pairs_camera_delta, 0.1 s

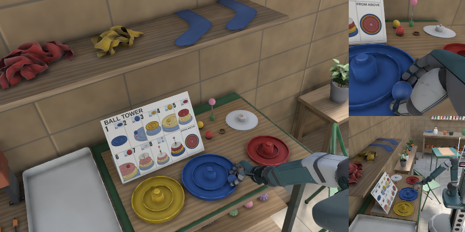R 250 264 1254, -50 62 61, 15 -63 76, 45, tips 15 16 124, 21 77 125, 4 77 125. Base. Camera 1050, -9 -78 -63

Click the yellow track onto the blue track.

position x=-5 y=-17 z=-18 rotation rx=+0.0 ry=-0.4 rz=-0.3 grip=+1 thumb thumb_x=+0 thumb_y=+0 thumb_z=+0 index index_x=+0 index_y=+1 index_z=+0 middle middle_x=+0 middle_y=+1 middle_z=+0 | base forward=+0 left=+0 turn_left=+0.0
